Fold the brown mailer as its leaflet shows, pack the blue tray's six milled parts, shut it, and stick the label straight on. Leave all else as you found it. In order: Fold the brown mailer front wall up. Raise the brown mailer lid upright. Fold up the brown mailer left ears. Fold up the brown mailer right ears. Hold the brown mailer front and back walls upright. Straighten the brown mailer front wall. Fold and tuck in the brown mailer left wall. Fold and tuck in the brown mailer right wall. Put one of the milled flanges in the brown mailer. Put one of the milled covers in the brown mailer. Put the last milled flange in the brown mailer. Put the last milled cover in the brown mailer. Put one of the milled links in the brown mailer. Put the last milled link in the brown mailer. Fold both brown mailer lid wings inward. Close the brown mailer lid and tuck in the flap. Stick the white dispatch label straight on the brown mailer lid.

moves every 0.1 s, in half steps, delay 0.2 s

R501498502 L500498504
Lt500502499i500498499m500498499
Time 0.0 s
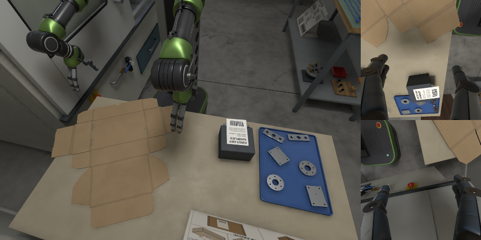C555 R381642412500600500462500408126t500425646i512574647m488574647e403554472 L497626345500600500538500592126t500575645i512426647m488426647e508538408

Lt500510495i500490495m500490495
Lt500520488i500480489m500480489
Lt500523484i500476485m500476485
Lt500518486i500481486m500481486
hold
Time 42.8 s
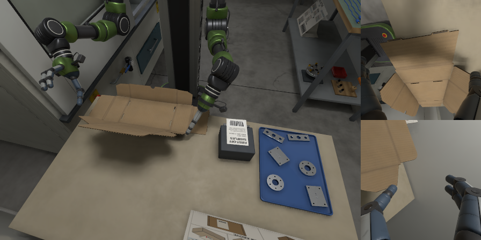C555 R398606351514520403460412476100t500441645i512558647m488558647e416611475 L510659365469594510457496410126t500602627i512398629m488398629e536615462

R492532529537556451500 L501498504505494517500
R498534533539558452500 L501496504505492517500
R502536538539558452500 L501496502505492517500
R511536545539558452500 L501496502503492518500
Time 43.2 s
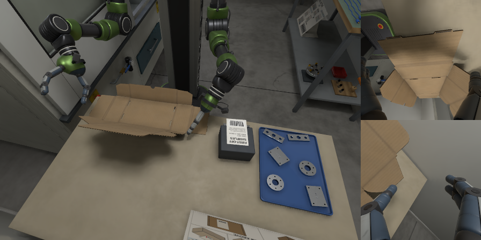C555 R395612356490541409427435479100t500441645i512558647m488558647e418611476 L510659366458590512461494408126t500602627i512398629m488398629e537615462

R517540549540558454500 L501496502503494518500
R526538554540558454500 L503494501503494518500
R535538557541558456500 L502494499505492517500
R547538559541560456500 L502494499505492517500
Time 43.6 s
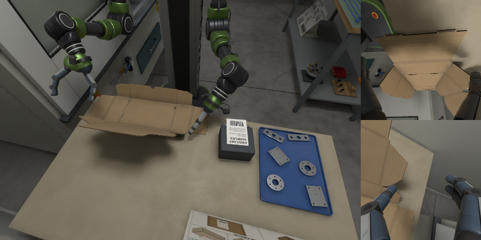C555 R397618363477563426409460494100t500441645i512558647m488558647e419612477 L510659366449585512466493406126t500602627i512398629m488398629e538615462

R558538559541560458500 L500496500503492518500
R574536557541560458500 L500496500503492518500
R587536552540556460500 L497500499502492516500
R601538538534546467500 L493508498503494512500
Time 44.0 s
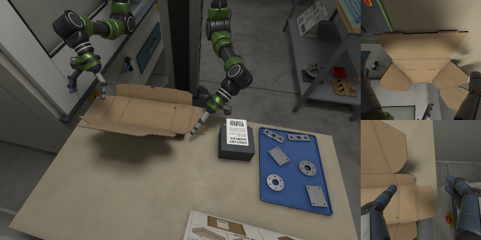C555 R406627374476588458405487527100t500441645i512558647m488558647e423613479 L510658365438578511472492404126t500602627i512398629m488398629e539615462

R608542522525536477500 L487516499
R612548505514522486500 L485522500
R609554493 L483522500
R603566488 L483522500
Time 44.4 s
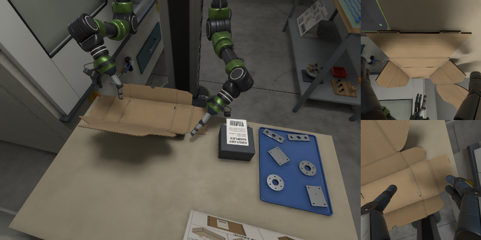C555 R424635381485597482414496551100t500441645i512558647m488558647e427613479 L508659365433573511476492403126t500602627i512398629m488398629e539615462

R593578489499498498500 L482522503
R571594496 L483522505
R548602501498498501500 L483522505
R525592503 L484516504
